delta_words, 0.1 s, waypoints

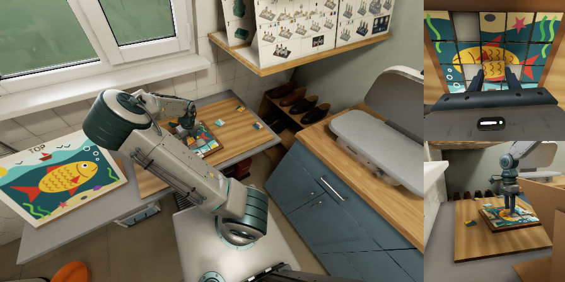R -113 642 500, 0 100 0, 80 0 60, 47. Camera 1537, 0 79 61, 100 0 0

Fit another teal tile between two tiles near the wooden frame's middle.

R right 3 down 5 near 14 cw 6 close 10
